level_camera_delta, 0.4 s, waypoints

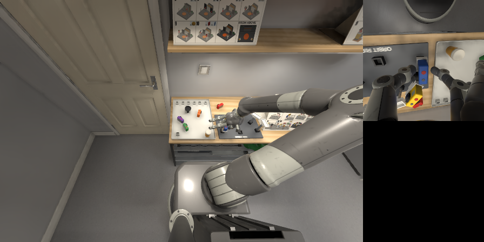R 330 779 457, -13 99 9, -99 -13 7, 36, tips 0 -31 176, 30 123 159, 0 28 178, -30 120 161. Base. Camera 889, 0 84 55, 100 0 0

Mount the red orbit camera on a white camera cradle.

R502468509500497500501t500499500i500502498m500500500r500502498 B500500500
